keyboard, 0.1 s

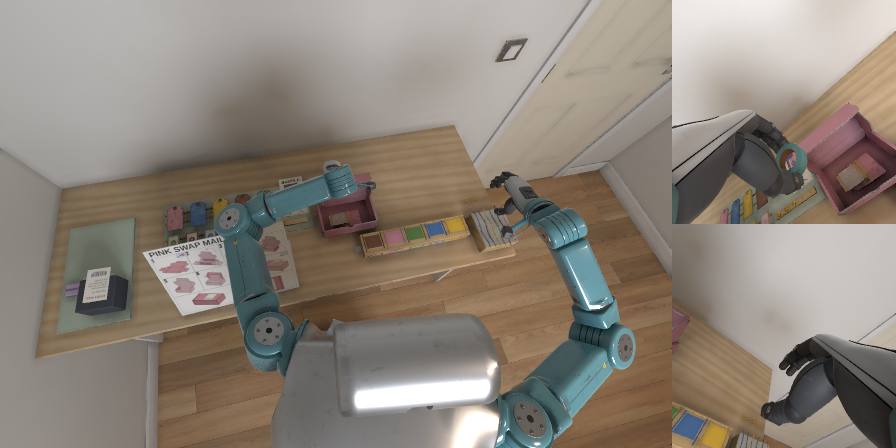R 458 736 417, -1 95 31, -5 -31 95, 55, tips 15 12 124, 21 82 125, 4 82 126. L 14 836 508, 0 100 0, 25 0 -97, 41, tips 15 -20 124, 21 -76 126, 4 -76 125. Base. Camera 1151, 2 91 41, 100 -2 0

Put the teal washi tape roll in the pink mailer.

L> d7 f12 s1 x15
